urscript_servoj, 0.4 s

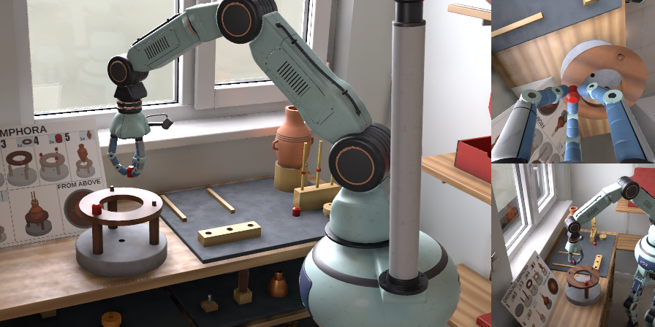R joints 25 36 81 3 58 -100, 517 -238 199, -2 1 -100, 28 96 0, 16, tips 0 -16 146, 14 8 146, -14 8 146. Torso joints 304. Base. Camera 166 1370 830, 4 -94 -35, -100 -6 4
servoj([0.4310, 0.6351, 1.4223, 0.0516, 1.0117, -1.7466])
rq_move(226)
set_thumb([0.000, -0.016, 0.146])
set_index([0.014, 0.008, 0.146])
set_middle([-0.014, 0.008, 0.146])
set_torso([0.304])
set_base([0.000, 0.000, 0.0000])

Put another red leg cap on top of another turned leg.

servoj([0.3899, 0.7558, 1.1812, 0.0487, 1.1236, -1.6996])
rq_move(253)
set_thumb([0.000, -0.003, 0.139])
set_index([-0.003, -0.002, 0.136])
set_middle([0.003, -0.002, 0.135])
set_base([0.000, 0.000, -0.0001])
